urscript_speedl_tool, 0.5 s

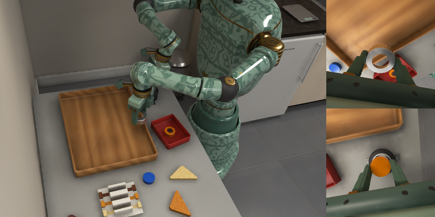R 60 938 1127, -24 96 -10, -38 0 92, 42. L 15 914 885, -1 100 0, 46 0 89, 58. Base. Camera 1891, 8 70 71, 99 -12 0

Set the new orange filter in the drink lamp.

speedl(in_tool([-0.003, 0.003, 0.018, 0.00, 0.00, 0.00]), a=5) # right
rq_move(165) # right
speedl(in_tool([0.000, 0.000, 0.000, 0.00, 0.00, 0.00]), a=5) # left
rq_move(174) # left
set_base([0.000, 0.000, 0.000])
